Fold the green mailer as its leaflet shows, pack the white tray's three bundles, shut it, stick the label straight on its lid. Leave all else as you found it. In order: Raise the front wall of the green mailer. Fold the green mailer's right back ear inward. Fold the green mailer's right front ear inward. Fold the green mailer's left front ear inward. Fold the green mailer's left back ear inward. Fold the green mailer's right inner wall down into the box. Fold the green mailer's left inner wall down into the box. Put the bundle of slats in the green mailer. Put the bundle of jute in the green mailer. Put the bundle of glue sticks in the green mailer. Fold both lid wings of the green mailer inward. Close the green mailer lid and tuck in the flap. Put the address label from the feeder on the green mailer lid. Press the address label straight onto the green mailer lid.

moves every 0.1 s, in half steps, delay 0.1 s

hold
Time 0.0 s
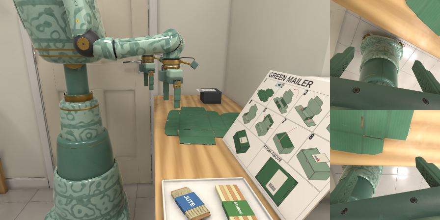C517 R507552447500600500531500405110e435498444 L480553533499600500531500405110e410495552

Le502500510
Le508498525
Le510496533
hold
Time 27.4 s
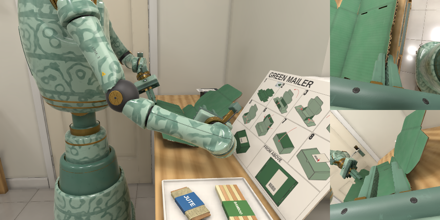C517 R540557436507499600584553494026e470534398 L491566492533578446407535494003e442516587

R516542496453518561500e471512493 L517566502499500546500
R515542494453518561500 L515554502499500539500
R515542494453518561500 L509532502499500523500
R513540493455518559500 L500514502502500510500
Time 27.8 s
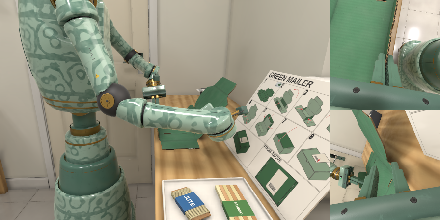C517 R544566435511537592550578462026e467535395 L494576492512582444401510494002e450514583

R510538491455518559500
R508540490453518561500e538478488
R508534490456518556500
R504520493472512536500
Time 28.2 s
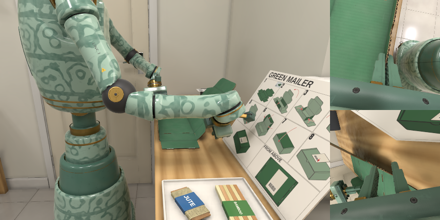C517 R545574433499567574510574433026e474530392 L494576492511582444401509493003e451514583

R501506498489504513500
hold
hold
R488524528504500501475
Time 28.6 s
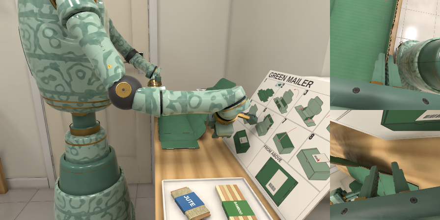C517 R546575433496571571504571429026e476529392 L494576492511582444401509493003e451514583

R476544553506500501500
R461526557505504497500
R451488543502508491500
R440464533494514485500e405536492
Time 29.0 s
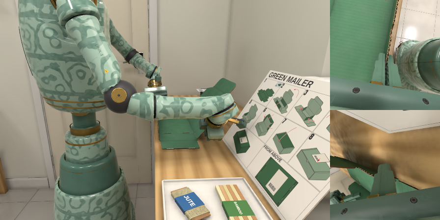C517 R538579443500569572504572431000e467535395 L494576492511582444401509493003e451514583

R437456536487516481500e399532498
R448462556482518478500e412528520
R465476577482518476500e431524548
R492496584482518476500
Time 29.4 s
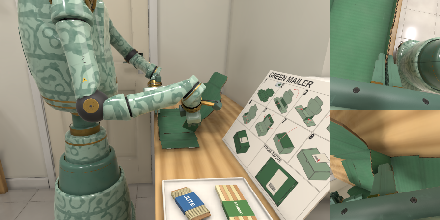C517 R528572456523577560505561421000e449541400 L494576492511582444401509493003e451514583

R514512583481518474500
R528524565484516475500
R533528543487512481500
R524520523491506488500
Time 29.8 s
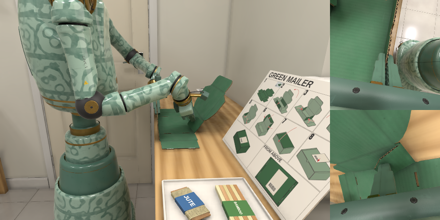C517 R534577468540578548505550414000e445543413 L494576492511582444401509493003e451514583

R508506508
R493494498 L498508500502500501500
R481482490
R463464482502498501500
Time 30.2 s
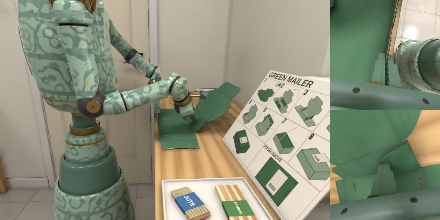C517 R532575467541578547505549413000e444543414 L494576492511582444401509493003e451514583

R446448472505498505500
R444454448512492514500
R449470428519486520500
R454482421522484523500
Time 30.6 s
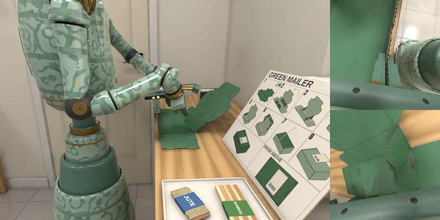C517 R520566455530576557505559419000e437542404 L494576492511582444401509493003e451514583

R451490419520484522500e483482416
R446506423517488518500e466480430
R442522426514490513500e453478442
R443532428511492510500e447478451
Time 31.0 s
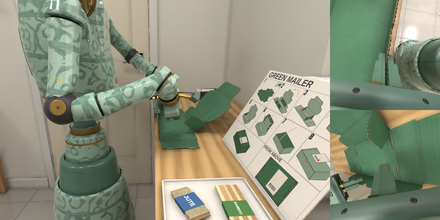C517 R509567441518572567504567426000e430538389 L494576492511582444401509493003e451514583

R441534434508492508500e446478464
R427538462505496505500e432482490
R420540495e422488517
R445534534e448500538
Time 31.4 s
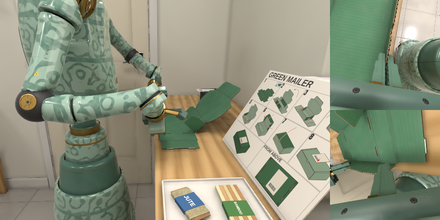C517 R494575433514569571504571430000e415535387 L494576492511582444401509493003e451514583

R481524556499498502500e490512542
R530508546494492508500e553520516
R566498527487488514500e609522490
R575494535482484517500e634518492
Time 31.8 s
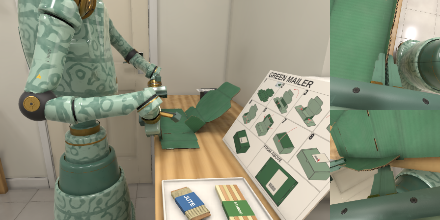C517 R500578443504574567504567426000e424538390 L494576492512582445401509493003e451514583

R561492557482484519500e630512511
R533494574482484519500e608506529
R504498583480484519500e584504539
R466500578480486519500e555504538
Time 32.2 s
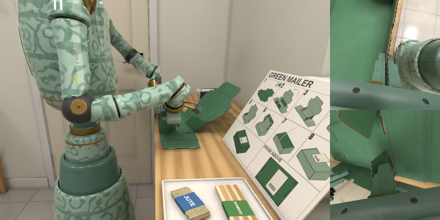C517 R506577457488581557505558418000e448540395 L494576492512582445401509493003e451514583

R444502563480486519500e530502530
R456502538489492513500
hold
hold
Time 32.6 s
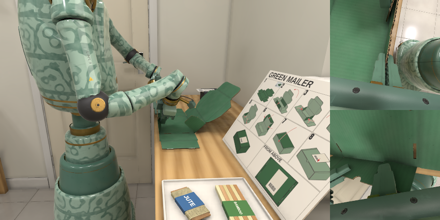C517 R498577466477585548505550414000e452540399 L494576492511582445401509494003e451514583

hold
R528490479508504492500
R553476458515508484500
R549452449515508484500
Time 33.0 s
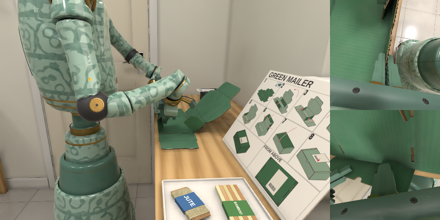C517 R504575461483583553506554416000e451540396 L494576492511582445401509494003e451514583

R532438455509500485500e507488461
R524452473497470480500e540484478
R527474491486438475500e575478494
R531488499481422472500e588474507
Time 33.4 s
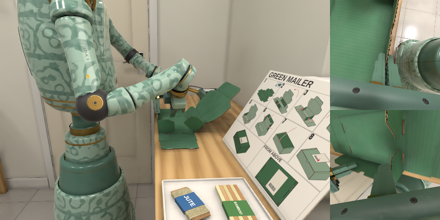C517 R511565455483587546538549421000e459536391 L494576492511582445401509494003e451514583

R532488496478420470500e582474515
R532488496478420468500e573474519
R534486496478422468500e563474522
R534486498478422470500e556472519
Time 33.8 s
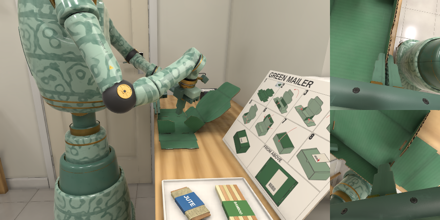C517 R517563454483596524581527447000e475531394 L494576492511583445401509494003e451514583

R536486497478422470500e555468513
R538486497478420470500e550466504
R536486497481426472500e538472505
R523490501487454483500
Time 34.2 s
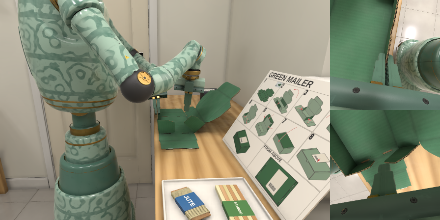C517 R525560454498600501600502503000e485524396 L494576492511583445401509494003e451514583

hold
R500500500500498498500
hold
hold
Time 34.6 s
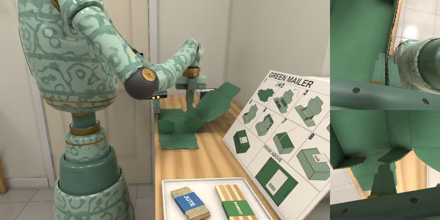C517 R526560454500600500600500506000e486524397 L494576492511583445401509494003e451514583

R500514500500502500534
R501528498
R501532498
R500530498
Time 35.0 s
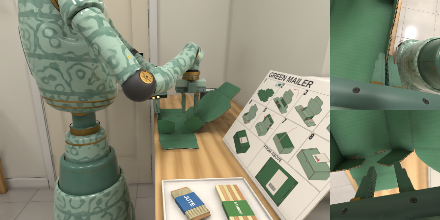C517 R526564453500600500600500506034e483526398 L494576492511583445401509494003e451514583

R491522498
R481516498
R473514498
R468518497
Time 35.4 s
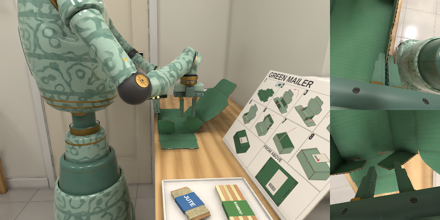C517 R523567453501600500600499506034e480528397 L494576492511583445401509494003e451514582

R466520496
R468522496e473516492
R468524497
R473524498
